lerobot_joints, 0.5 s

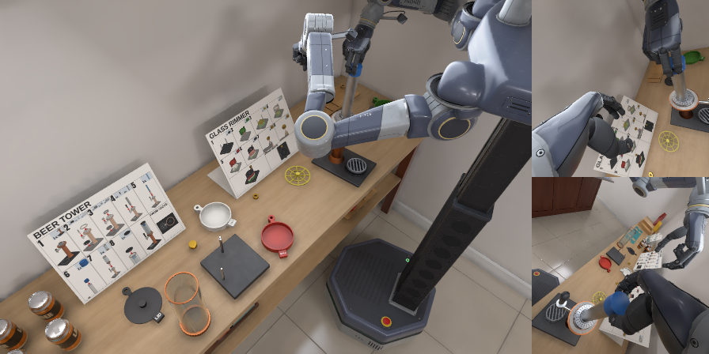R joints 64 81 -79 107 108 -75 -42, 403 -162 478, 0 0 -100, 13 99 0, 37, tips 15 20 124, 24 71 125, 6 71 125, -11 43 56, -22 42 51. L joints 29 81 -66 93 78 -77 5, 503 21 532, 0 1 -100, -57 82 0, 46, tips 15 -16 124, 24 -77 126, 7 -78 126, -10 -40 66, -22 -39 60. Torso joints 829. Base. Camera 118 974 1196, 32 -57 -76, -87 -50 0
{"right_j1.pos": 63.8, "right_j2.pos": 80.5, "right_j3.pos": -79.1, "right_j4.pos": 106.6, "right_j5.pos": 108.2, "right_j6.pos": -74.6, "right_j7.pos": -41.9, "right_grip.pos": 38, "right_thumb_x.pos": 14.6, "right_thumb_y.pos": 19.9, "right_thumb_z.pos": 124.3, "right_index_x.pos": 24.0, "right_index_y.pos": 71.4, "right_index_z.pos": 125.4, "right_middle_x.pos": 5.9, "right_middle_y.pos": 71.5, "right_middle_z.pos": 125.3, "right_ring_x.pos": -10.5, "right_ring_y.pos": 43.4, "right_ring_z.pos": 55.7, "right_little_x.pos": -22.0, "right_little_y.pos": 41.9, "right_little_z.pos": 51.1, "left_j1.pos": 29.1, "left_j2.pos": 81.2, "left_j3.pos": -66.1, "left_j4.pos": 93.2, "left_j5.pos": 78.2, "left_j6.pos": -77.3, "left_j7.pos": 4.5, "left_grip.pos": 48, "left_thumb_x.pos": 14.7, "left_thumb_y.pos": -16.1, "left_thumb_z.pos": 124.3, "left_index_x.pos": 24.0, "left_index_y.pos": -77.1, "left_index_z.pos": 125.5, "left_middle_x.pos": 6.5, "left_middle_y.pos": -77.7, "left_middle_z.pos": 125.7, "left_ring_x.pos": -9.8, "left_ring_y.pos": -40.4, "left_ring_z.pos": 66.2, "left_little_x.pos": -21.5, "left_little_y.pos": -38.9, "left_little_z.pos": 59.8, "t1.pos": 828.9, "forward.pos": 0.0, "left.pos": 0.0, "turn_left.pos": 0.0}

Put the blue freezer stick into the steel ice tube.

{"right_j1.pos": 63.8, "right_j2.pos": 80.5, "right_j3.pos": -79.1, "right_j4.pos": 106.6, "right_j5.pos": 108.2, "right_j6.pos": -74.7, "right_j7.pos": -41.9, "right_grip.pos": 52, "right_thumb_x.pos": 14.9, "right_thumb_y.pos": 10.2, "right_thumb_z.pos": 124.5, "right_index_x.pos": 24.3, "right_index_y.pos": 81.6, "right_index_z.pos": 125.6, "right_middle_x.pos": 5.8, "right_middle_y.pos": 81.6, "right_middle_z.pos": 125.6, "right_ring_x.pos": -10.7, "right_ring_y.pos": 42.6, "right_ring_z.pos": 57.5, "right_little_x.pos": -21.2, "right_little_y.pos": 41.0, "right_little_z.pos": 51.8, "left_j1.pos": 29.1, "left_j2.pos": 81.2, "left_j3.pos": -66.1, "left_j4.pos": 93.2, "left_j5.pos": 78.3, "left_j6.pos": -77.3, "left_j7.pos": 4.5, "left_grip.pos": 48, "left_thumb_x.pos": 14.6, "left_thumb_y.pos": -16.0, "left_thumb_z.pos": 124.3, "left_index_x.pos": 24.0, "left_index_y.pos": -76.7, "left_index_z.pos": 125.5, "left_middle_x.pos": 6.5, "left_middle_y.pos": -77.7, "left_middle_z.pos": 125.7, "left_ring_x.pos": -9.9, "left_ring_y.pos": -40.5, "left_ring_z.pos": 66.0, "left_little_x.pos": -21.3, "left_little_y.pos": -39.5, "left_little_z.pos": 59.2, "t1.pos": 828.9, "forward.pos": -0.2, "left.pos": 0.0, "turn_left.pos": 0.0}
